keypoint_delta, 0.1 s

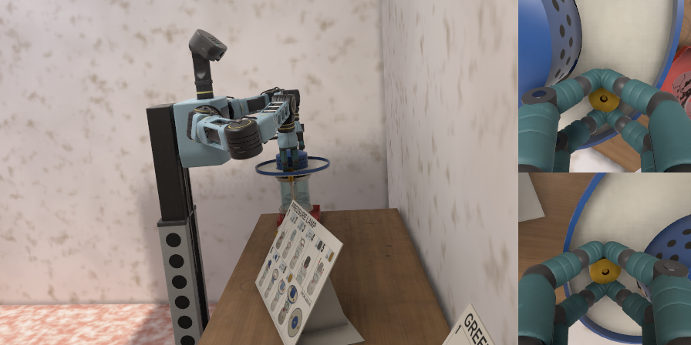R 75 330 1546, 3 98 18, -5 -18 98, 0, tips 19 -7 130, 19 6 130, -19 5 130, -19 -4 129. L 102 329 1743, -3 98 -18, -41 15 90, 0, tips 19 1 129, 19 -6 131, -19 -2 129, -19 5 130. Base. Camera 1414, -2 21 98, 100 9 0

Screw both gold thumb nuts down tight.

R500496500507501492490497512t500493500i500509500m500510501r500489502 L499497501490500505512498494t499513502i500492501m500487502r500509501 B500500500
